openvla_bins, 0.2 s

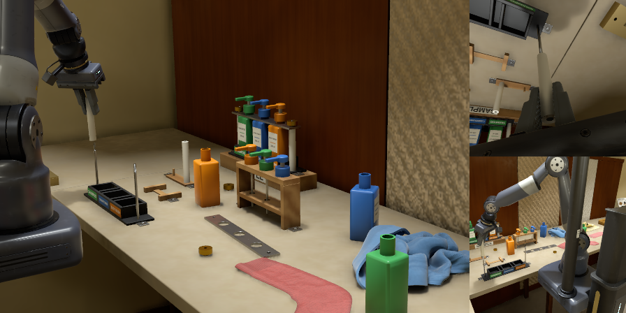R -360 -119 1876, 18 80 57, -93 -5 36, 16. Base. Camera 549, -3 -97 -24

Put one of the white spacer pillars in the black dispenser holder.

129 132 129 128 128 128 1 128 128 128
